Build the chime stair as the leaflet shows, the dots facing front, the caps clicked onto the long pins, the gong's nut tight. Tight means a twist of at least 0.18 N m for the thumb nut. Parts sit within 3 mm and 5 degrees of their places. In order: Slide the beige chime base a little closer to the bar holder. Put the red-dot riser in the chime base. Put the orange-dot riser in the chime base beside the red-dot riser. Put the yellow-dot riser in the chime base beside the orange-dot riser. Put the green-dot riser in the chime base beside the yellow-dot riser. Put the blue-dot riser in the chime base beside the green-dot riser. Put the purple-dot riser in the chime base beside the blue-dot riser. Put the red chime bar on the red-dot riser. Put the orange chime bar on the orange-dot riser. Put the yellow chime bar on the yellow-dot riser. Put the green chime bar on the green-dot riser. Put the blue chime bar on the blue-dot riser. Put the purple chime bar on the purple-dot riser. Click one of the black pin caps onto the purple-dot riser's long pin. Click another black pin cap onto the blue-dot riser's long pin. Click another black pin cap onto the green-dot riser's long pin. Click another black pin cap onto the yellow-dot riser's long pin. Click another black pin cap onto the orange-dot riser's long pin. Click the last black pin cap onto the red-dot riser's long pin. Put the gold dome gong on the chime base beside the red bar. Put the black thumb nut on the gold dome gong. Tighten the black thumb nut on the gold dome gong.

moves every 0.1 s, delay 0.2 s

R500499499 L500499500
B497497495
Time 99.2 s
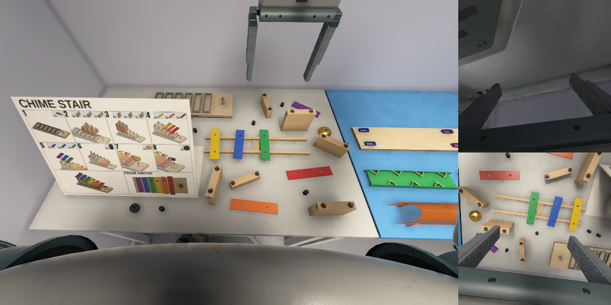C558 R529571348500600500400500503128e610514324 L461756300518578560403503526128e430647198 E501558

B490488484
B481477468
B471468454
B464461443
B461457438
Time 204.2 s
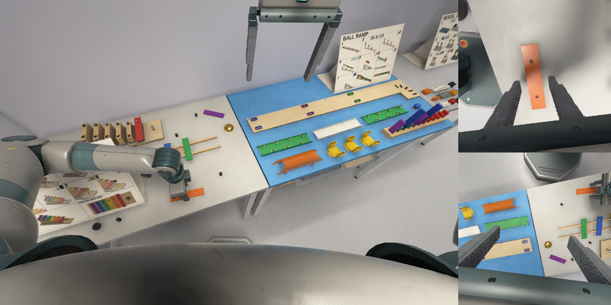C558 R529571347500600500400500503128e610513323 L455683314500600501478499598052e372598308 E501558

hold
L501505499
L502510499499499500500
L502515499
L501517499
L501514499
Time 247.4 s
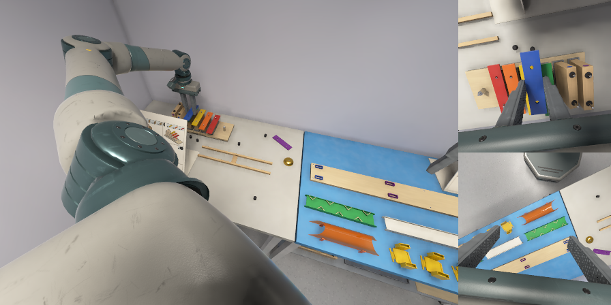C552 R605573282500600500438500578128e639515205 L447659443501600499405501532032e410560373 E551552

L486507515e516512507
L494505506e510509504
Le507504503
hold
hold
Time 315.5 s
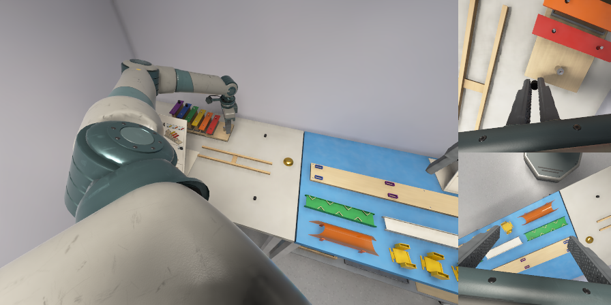C552 R605573282500600500438500578128e639515205 L494675426500600500484501599013e429575380 E551552

L438470544501505501500
L437471544501505501500
L437472544501505501500
L439477543501504500500
L444484540501504500500e508498504
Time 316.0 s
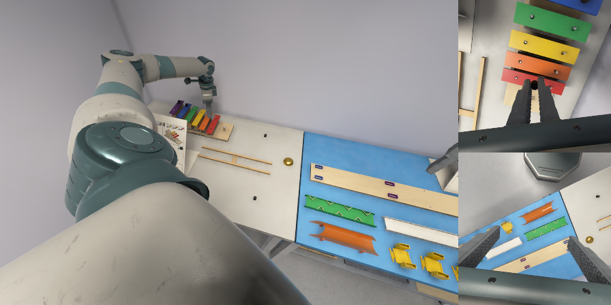C552 R605573282500600500438500578128e639515205 L469664444500600499491501600013e422569378 E551552

L454495532501503501500
L465504523501503501500
L479508513
L489509506
hold
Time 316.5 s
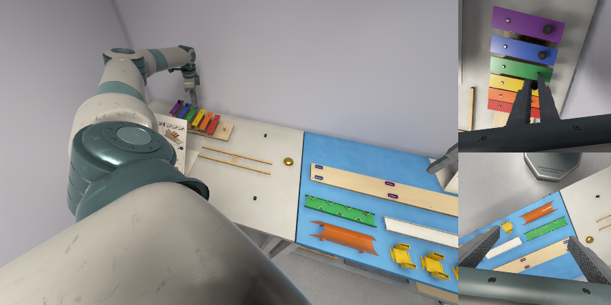C552 R605573282500600500438500578128e639515204 L452662457500600499496501600013e426569379 E551552

hold
hold
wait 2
L500500499
L500502499
L500504498
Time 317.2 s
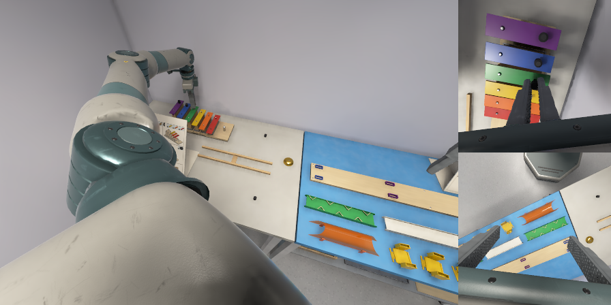C552 R605573282500600500438500578128e639515205 L451664458500600500496500600013e426570380 E551552

L500505498
L500505498
L500505498
L500506498
L500505498
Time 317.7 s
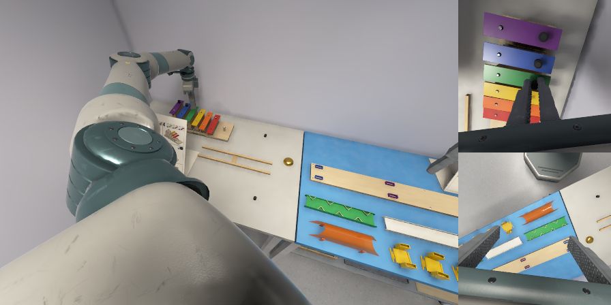C552 R605573282500600500438500578128e639515205 L451666458500600500496500600013e427572380 E551552

L500505499
L500504499
L500505498
L500506498
L500507498
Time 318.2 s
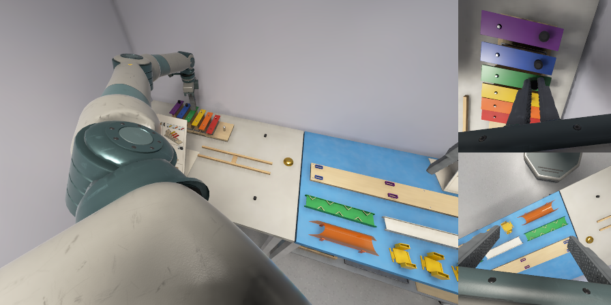C552 R605573282500600500438500578128e639515205 L451668458500600500496500600013e428573380 E551552

L500508498
L500499499
hold
hold
hold
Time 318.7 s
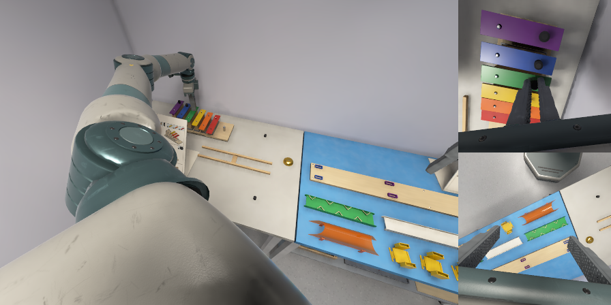C552 R605573283500600500438500578128e639516206 L451668458500600500496500600013e429573381 E551552

hold
hold
L500499498500500500514
L500499498500500500508
hold
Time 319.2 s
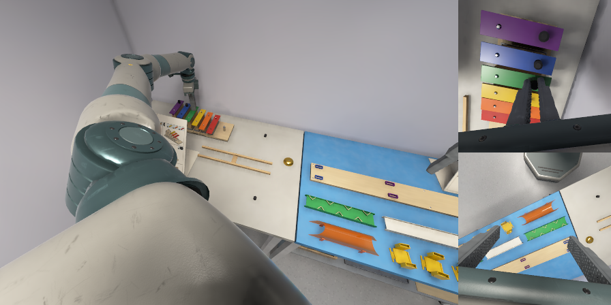C552 R605573282500600500438500578128e639515205 L451668458500600500496500600013e429573380 E551552

hold
L500495498
L500484498
L505475497
L518474493500498500500
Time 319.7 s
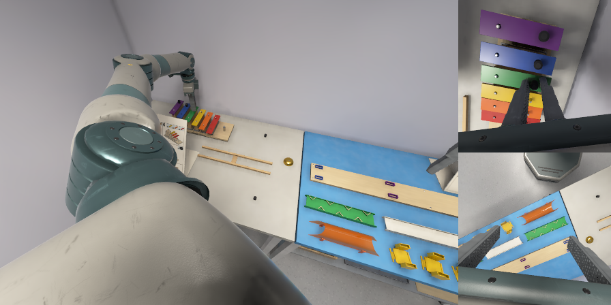C552 R605573282500600500438500578128e639515204 L451668458500600500496500600021e428572380 E551552

L534480488500497500500
L554491482500496500500
L568500478500495500511
L577507475500495500500
L579512474500494500500
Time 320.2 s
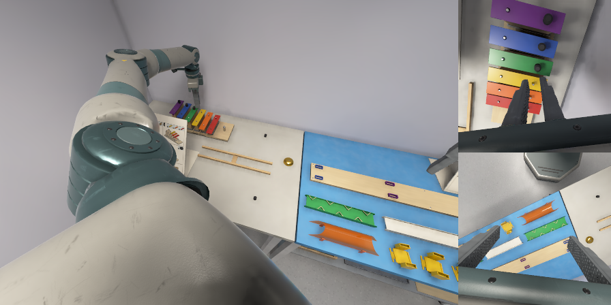C552 R605573282500600500438500578128e639515205 L462661454499600500493500600026e428570380 E551552

L579514474500494500500e538516508
L579515473500494500500e542516508
L580515473500494499500e547517508
L580515473500494499500e550519506
L580515474500494499500e554519504
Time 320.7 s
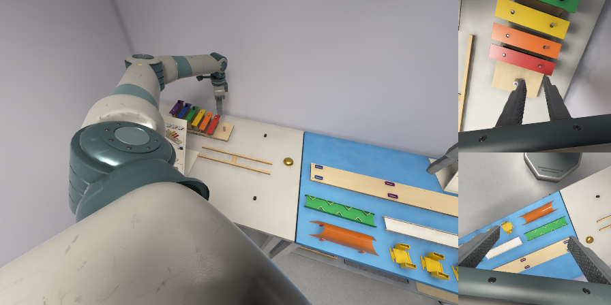C552 R605573282500600500438500578128e639515205 L493666444499600500485500599032e441576383 E551552

L580516474501494500500
L580516474501494500500
L579517474501494500500
L576518475500495500500
L569519477500495499500
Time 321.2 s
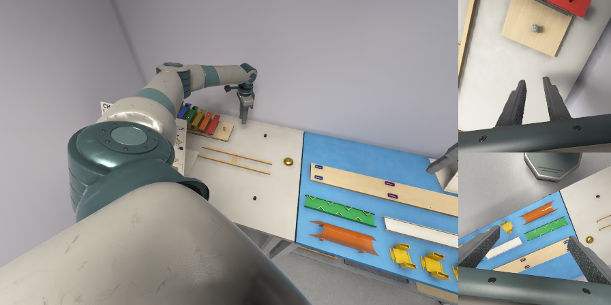C552 R605573282500600500438500578128e639515205 L525673434499600500476500597032e463583384 E551552

L555519481
L540518486501497500500
L524514491501498500500
L512510494
L504505497
